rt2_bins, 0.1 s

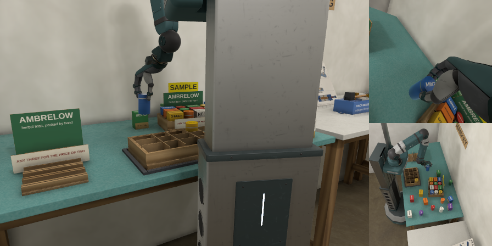R 354 276 167, 6 6 -100, 76 65 8, 40, tips 15 19 124, 21 74 125, 4 75 125. Base. Camera -681 246 322, 96 -12 -25, -12 -99 0

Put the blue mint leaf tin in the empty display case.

0 128 128 128 128 128 128 187 128 128 128 128 128 128 128 128 128 117 128 115
